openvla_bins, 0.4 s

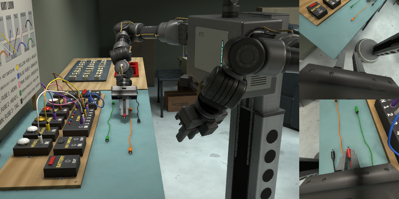R -108 60 1483, 4 92 -39, -100 1 -6, 12. L 93 92 894, -31 57 76, 86 -16 48, 23. Base. Camera 536, -1 -95 -30

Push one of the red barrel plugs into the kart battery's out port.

134 106 76 125 90 155 0 128 128 128 128 128 128 52 128 128 128
